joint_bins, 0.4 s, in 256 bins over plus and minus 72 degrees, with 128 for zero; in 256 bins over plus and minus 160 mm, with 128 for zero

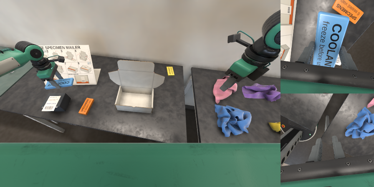R joints 85 75 -64 133 104 -107 30, 388 -334 1173, -2 -1 -100, 50 -87 0, 24. L joints 81 73 -88 99 86 -84 -54, 546 485 1008, 0 0 -100, -98 -18 0, 58. Torso joints 717. Base. Head 0 55. Camera 127 2 1497, 57 0 -82, 0 -100 0

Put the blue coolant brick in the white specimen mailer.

128 128 128 128 128 128 128 56 126 120 124 149 122 132 150 125 128 128 128 128 128 128
